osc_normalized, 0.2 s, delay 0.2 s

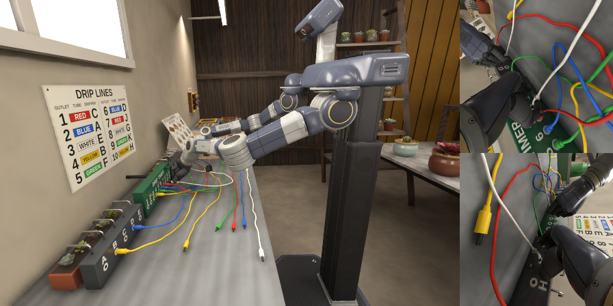R 661 -257 36, 67 0 -74, 0 100 0, 2, tips 18 33 107, 18 56 109, 7 45 63, -10 43 56, -22 42 50. L 661 -70 34, 68 23 -70, -1 95 31, 2, tips 18 -35 107, 19 -58 108, 7 -45 62, -10 -43 55, -22 -42 50. Base. Camera 366 846 458, 3 -95 -30, -100 -2 -4

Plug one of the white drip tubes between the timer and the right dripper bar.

[0.026, 0.016, -0.021, 0.001, 0.131, 0.025, 1.00, 0.000, 0.000, 0.000, 0.000, 0.000, 0.000, 0.000, 0.000, 0.000, 0.000, 0.000, 0.000, 0.000, 0.000, 0.000, 0.031, -0.010, -0.002, 0.002, 0.110, -0.033, 1.00, 0.000, 0.000, 0.000, 0.000, 0.000, 0.000, 0.000, 0.000, 0.000, 0.000, 0.000, 0.000, 0.000, 0.000, 0.000, 0.000, 0.000, 0.000]
